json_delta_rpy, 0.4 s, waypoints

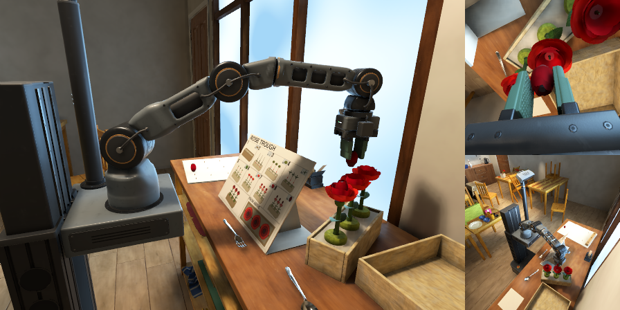R 634 -198 294, -1 1 -100, 98 -17 -1, 28. Base. Camera 86 -757 500, 32 90 -28, 94 -34 0

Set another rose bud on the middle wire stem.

{"arm": {"position": {"x": 9.5, "y": -14.4, "z": -16.1}, "rotation": {"roll": -0.2, "pitch": -0.2, "yaw": 0.0}, "grip": 0.00}, "base": {"forward": 0.2, "left": 0.0, "turn_left": 0.0}}
